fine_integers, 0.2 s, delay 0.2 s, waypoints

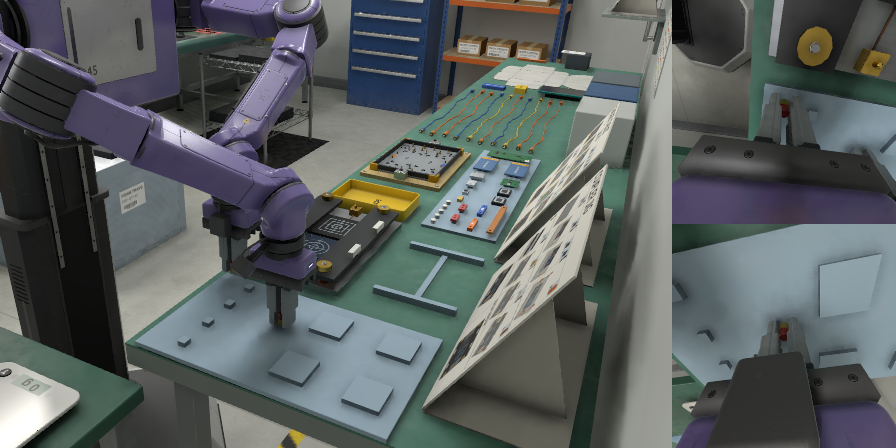R 549 -95 27, 0 0 -100, 100 5 0, 13. L 395 -20 39, 0 0 -100, 100 5 0, 13. Base. Camera 1000 -790 597, -41 80 -44, 88 48 4
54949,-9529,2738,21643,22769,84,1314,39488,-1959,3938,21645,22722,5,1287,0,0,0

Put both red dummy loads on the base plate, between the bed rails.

53993,-7773,7738,21703,22696,17,4,40210,2989,7938,21613,22731,75,4,-31,0,0
